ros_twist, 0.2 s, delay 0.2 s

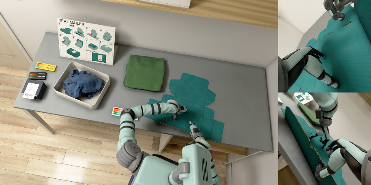R 427 -44 62, 26 14 -96, 85 45 29, 33, tips 14 8 92, 13 69 91, 5 37 63. L 529 42 10, 1 -1 -100, -67 74 -1, 63, tips 11 13 102, 12 -88 104, 5 -37 62. Base. Camera -124 168 1496, 41 13 -90, 39 -92 5

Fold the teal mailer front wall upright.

right_twist: {linear: {x: 0.111, y: 0.008, z: -0.028}, angular: {x: 0.00, y: 0.00, z: 0.00}}
right_gripper: {position: 0.029}
right_thumb: {thumb_x: -0.002, thumb_y: 0.003, thumb_z: -0.005}
right_index: {index_x: 0.000, index_y: 0.000, index_z: 0.000}
right_middle: {middle_x: 0.000, middle_y: 0.000, middle_z: 0.000}
left_twist: {linear: {x: 0.000, y: 0.000, z: 0.000}, angular: {x: 0.00, y: 0.00, z: 0.00}}
left_gripper: {position: 0.048}
left_thumb: {thumb_x: 0.001, thumb_y: -0.005, thumb_z: 0.000}
left_index: {index_x: 0.002, index_y: -0.001, index_z: -0.005}
left_middle: {middle_x: 0.000, middle_y: 0.000, middle_z: 0.000}
cmd_vel: {linear: {x: 0.000, y: 0.000}, angular: {z: 0.00}}
